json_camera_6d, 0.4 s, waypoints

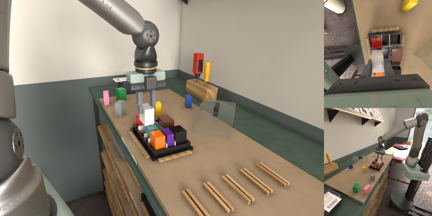R -50 1 690, -1 92 39, 90 -16 40, 31. Base. Camera 401, 1 -92 -39
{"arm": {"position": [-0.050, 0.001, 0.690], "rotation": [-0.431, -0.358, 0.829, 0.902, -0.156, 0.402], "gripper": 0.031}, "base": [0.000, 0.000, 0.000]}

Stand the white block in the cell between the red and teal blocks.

{"arm": {"position": [-0.050, 0.025, 0.700], "rotation": [-0.436, -0.357, 0.826, 0.900, -0.157, 0.407], "gripper": 0.000}, "base": [0.000, 0.000, 0.000]}
